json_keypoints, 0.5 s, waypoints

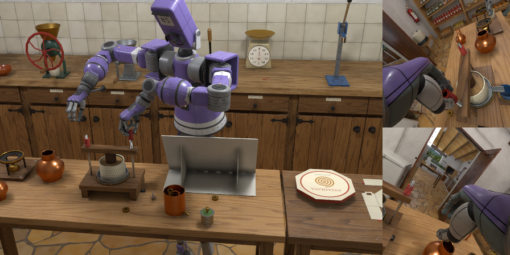R 449 -330 1101, 43 15 -89, 86 24 46, 32, tips 15 23 125, 24 70 126, 6 70 125, -10 40 66. L 436 3 1118, 0 -2 -100, -85 52 -1, 14, tips 16 -29 124, 24 -57 126, 6 -59 125, -10 -42 56. Base. Camera 1653 1230 1959, -72 -54 -43, -59 81 -2
{"right": {"points": [397.6, -348.2, 1208.0, 426.9, -336.3, 1089.3, 471.6, -323.7, 1113.1], "thumb": [15.3, 23.2, 124.5], "index": [23.7, 70.4, 125.5], "middle": [6.1, 70.4, 125.4], "ring": [-10.3, 40.5, 66.0]}, "left": {"points": [436.0, 5.5, 1238.1, 422.0, 11.9, 1117.9, 450.7, -5.8, 1118.3], "thumb": [15.6, -29.3, 124.0], "index": [24.0, -56.6, 125.7], "middle": [6.4, -59.3, 125.2], "ring": [-9.9, -42.4, 56.4]}, "base": [0.0, 0.0, 0.000]}

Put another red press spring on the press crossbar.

{"right": {"points": [397.9, -348.2, 1208.1, 427.0, -336.4, 1089.4, 472.0, -323.7, 1113.3], "thumb": [15.5, 23.9, 124.5], "index": [23.6, 70.8, 125.5], "middle": [6.1, 70.7, 125.3], "ring": [-10.3, 40.6, 65.5]}, "left": {"points": [435.9, 5.5, 1208.7, 427.8, 8.3, 1088.6, 444.8, -2.2, 1088.8], "thumb": [17.4, -49.4, 117.3], "index": [21.2, -45.0, 121.3], "middle": [5.5, -49.5, 120.1], "ring": [-9.9, -42.0, 56.6]}, "base": [-0.1, 0.1, 0.000]}
